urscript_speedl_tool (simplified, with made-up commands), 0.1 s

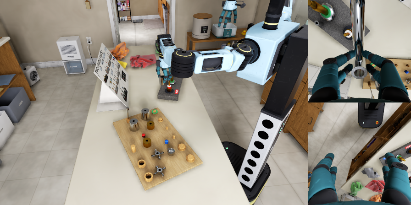R 451 398 1336, 0 100 0, -70 0 -71, 112, tips 19 -66 131, 19 66 131, -19 66 131, -19 -66 131. L 40 605 1022, 1 100 -2, 49 -2 -87, 13, tips 19 13 130, 19 -16 130, -19 -23 130, -19 23 131. Base. Camera 767, -2 61 80, 100 4 0

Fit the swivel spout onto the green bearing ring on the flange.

right: speedl(in_tool([0.000, 0.000, 0.000, 0.00, 0.00, 0.00]), a=5)
right: rq_move(0)
right: set_thumb([0.000, 0.000, 0.000])
right: set_index([0.000, 0.000, 0.000])
right: set_middle([0.000, 0.000, 0.000])
right: set_ring([0.000, 0.000, 0.000])
left: speedl(in_tool([0.161, -0.178, -0.030, -0.02, 0.00, 0.90]), a=5)
left: rq_move(255)
left: set_thumb([0.000, 0.000, 0.000])
left: set_index([0.000, 0.000, 0.000])
left: set_middle([0.000, 0.000, 0.000])
left: set_ring([0.000, 0.000, 0.000])
set_base([0.000, 0.000, 0.00])
